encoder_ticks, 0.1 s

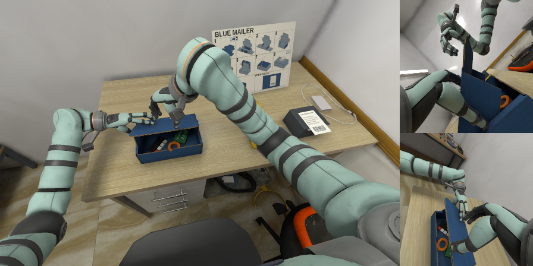R joints 58 18 -27 119 95 -133 77, 431 4 235, -7 4 -100, 72 69 -2, 53, tips 13 6 105, 18 72 105, 4 72 105. L joints 36 20 -3 80 129 -101 -41, 501 92 119, 0 -66 -75, 1 75 -66, 81, tips 13 9 104, 18 -87 105, 3 -90 105. Torso joints 221. Base. Head -12 47. Camera 146 -17 573, 55 -14 -82, -20 -98 3
2711,2254,1744,3400,3133,529,2924,53,13,6,105,18,72,105,4,72,105,2460,2280,2014,2963,3517,900,1577,81,13,9,104,18,-87,105,3,-90,105,221,0,0,2048,1912,2582

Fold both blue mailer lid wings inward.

2706,2192,1717,3338,3079,627,2743,53,13,6,105,18,72,105,4,72,105,2456,2272,2018,2946,3523,895,1558,81,12,24,97,19,-87,105,3,-90,105,220,0,0,2048,1912,2582
